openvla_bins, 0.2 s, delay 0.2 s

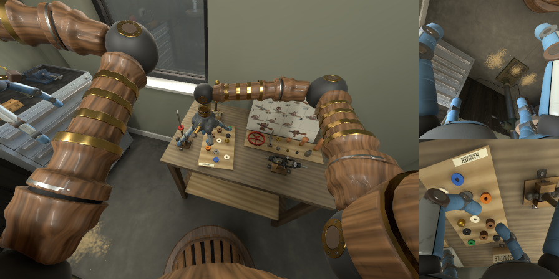R -21 -9 814, 0 61 79, -35 -74 57, 43, tips 0 -31 163, 146 0 157, 0 31 163, -142 0 161. L -577 -46 457, -2 58 82, 88 40 -26, 195, tips 0 110 179, 110 0 179, 0 -110 179, -110 0 179. Camera 759, 0 -62 -79

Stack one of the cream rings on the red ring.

156 150 134 128 128 128 56 128 128 128 128 128 128 128 128 128 129 128 129 128 128 128 128 128 128 255 128 128 128 128 128 128 128 128 128 128 128 128
